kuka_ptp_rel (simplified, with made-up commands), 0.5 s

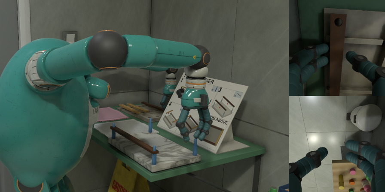R joints 98 80 -86 100 104 -83 10, 461 -320 178, 0 0 -100, 87 50 1, 29, tips 0 -24 145, 12 23 146, -12 23 146. L joints 65 71 -64 49 93 -80 23, 506 566 33, -1 0 -100, -86 -51 1, 28, tips 0 23 145, 12 -22 147, -12 -22 146. Torso joints 484. Base. Camera 252 -1317 507, 6 98 -21, 100 -5 3

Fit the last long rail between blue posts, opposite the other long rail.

R: GRIP(29.5)
L: PTP_REL {A1 -0.22, A2 -0.41, A3 0.02, A4 -0.50, A5 -0.09, A6 0.29, A7 -0.21}
L: GRIP(18.4)
L: SET_thumb({thumb_x 0.0, thumb_y -4.2, thumb_z 0.0})
L: SET_index({index_x 0.0, index_y 5.7, index_z 0.5})
L: SET_middle({middle_x 0.0, middle_y 4.3, middle_z 0.0})
